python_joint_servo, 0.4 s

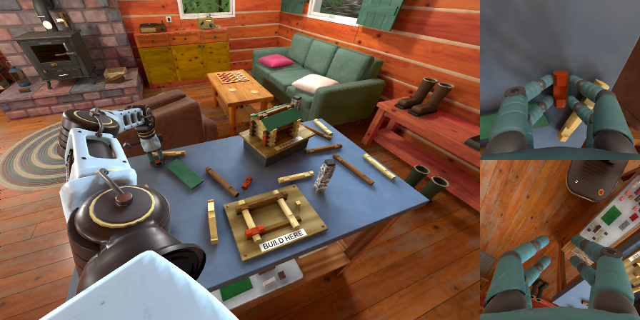R joints 93 54 -82 121 -84 98 138, 397 -174 190, 1 -1 -100, -34 94 -1, 32, tips 19 -24 131, 19 24 131, -19 24 131, -19 -24 131. L joints 71 94 -104 46 -64 67 25, 225 758 17, 0 0 -100, 19 98 0, 19, tips 19 18 131, 19 -17 132, -19 -17 131, -19 17 132. Torso joints 664. Base. Head 50 42. Camera 106 66 571, 48 57 -67, 77 -64 0
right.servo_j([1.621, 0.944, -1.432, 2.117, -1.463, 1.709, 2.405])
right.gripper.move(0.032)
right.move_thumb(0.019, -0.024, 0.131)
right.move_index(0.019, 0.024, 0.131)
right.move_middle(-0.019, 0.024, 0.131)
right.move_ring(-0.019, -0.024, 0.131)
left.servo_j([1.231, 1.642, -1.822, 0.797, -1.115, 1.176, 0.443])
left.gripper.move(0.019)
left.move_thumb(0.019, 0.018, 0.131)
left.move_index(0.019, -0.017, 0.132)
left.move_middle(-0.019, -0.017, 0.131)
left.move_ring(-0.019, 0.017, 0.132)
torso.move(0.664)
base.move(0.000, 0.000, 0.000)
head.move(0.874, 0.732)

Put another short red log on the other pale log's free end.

right.servo_j([1.621, 0.946, -1.432, 2.118, -1.463, 1.709, 2.405])
right.move_middle(-0.019, 0.023, 0.131)
left.servo_j([1.272, 1.735, -1.672, 0.923, -1.284, 1.285, 0.527])
left.gripper.move(0.002)
left.move_thumb(0.019, 0.009, 0.127)
left.move_index(0.019, -0.001, 0.125)
left.move_middle(-0.019, -0.001, 0.124)
left.move_ring(-0.019, 0.002, 0.125)
